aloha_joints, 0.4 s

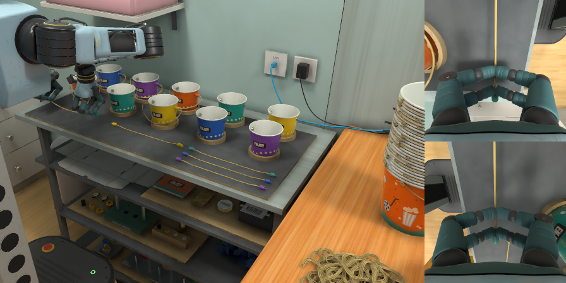R joints 81 17 -108 105 -104 68 -88, 355 20 49, 0 9 -100, 100 0 0, 0, tips 19 -4 111, 19 7 111, -19 7 110, -19 -6 110. L joints 77 69 -105 125 -108 66 -121, 355 233 49, 0 -9 -100, -100 0 0, 0, tips 19 5 110, 19 -6 111, -19 -7 110, -19 7 110. Torso joints 648. Base. Camera -575 -1047 707, 75 44 -50, 51 -86 1
[1.341, 1.210, -1.839, 2.181, -1.884, 1.153, -2.113, 0.00, 0.019, 0.005, 0.110, 0.019, -0.006, 0.111, -0.019, -0.007, 0.110, -0.019, 0.007, 0.110, 1.417, 0.297, -1.882, 1.839, -1.820, 1.181, -1.537, 0.00, 0.019, -0.004, 0.111, 0.019, 0.007, 0.111, -0.019, 0.007, 0.110, -0.019, -0.006, 0.110, 0.648, 0.000, 0.000, 0.000]

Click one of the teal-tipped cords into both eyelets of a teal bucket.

[1.361, 1.243, -1.822, 2.276, -1.961, 1.170, -2.029, 0.00, 0.019, 0.000, 0.107, 0.019, 0.001, 0.106, -0.019, -0.001, 0.106, -0.019, 0.001, 0.106, 1.446, 0.343, -1.861, 1.932, -1.893, 1.207, -1.266, 0.00, 0.019, 0.001, 0.107, 0.019, -0.001, 0.106, -0.019, 0.001, 0.106, -0.019, 0.000, 0.106, 0.648, 0.000, 0.000, 0.000]
